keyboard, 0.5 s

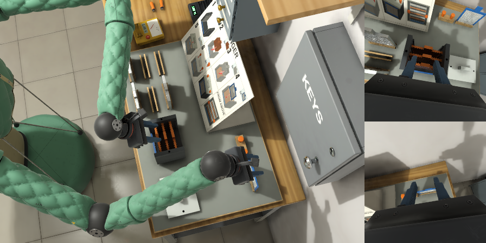R 199 1292 308, 68 72 17, 24 0 -97, 43. L -138 1339 438, 62 77 15, 23 0 -97, 42. Camera 1499, -3 94 34, 100 3 0

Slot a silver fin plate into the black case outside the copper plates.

L> a46 r2 w87
